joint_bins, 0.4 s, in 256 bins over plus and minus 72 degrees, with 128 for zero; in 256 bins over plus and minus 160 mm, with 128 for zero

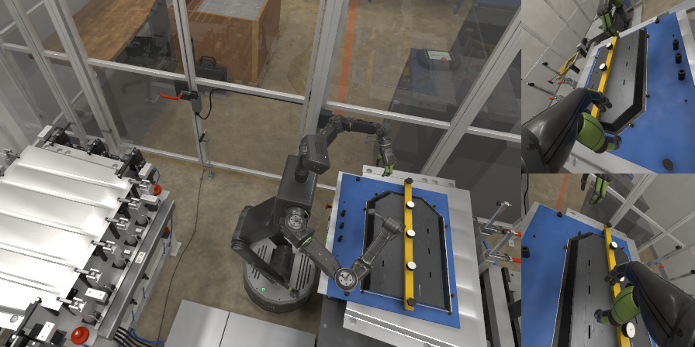R joints 87 40 -62 102 93 -80 2, 471 -85 388, -1 -1 -100, 48 88 -1, 58, tips 15 11 124, 24 83 126, 6 83 126, -10 41 66, -21 39 59. L joints 79 72 -52 107 106 -83 -17, 428 292 390, 0 0 -100, -58 81 1, 57, tips 15 -11 124, 24 -83 126, 6 -83 125, -10 -40 66, -21 -39 60. Torso joints 420. Base. Camera 58 -1062 1865, -13 61 -78, 97 25 3

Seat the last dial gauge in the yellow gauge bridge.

done
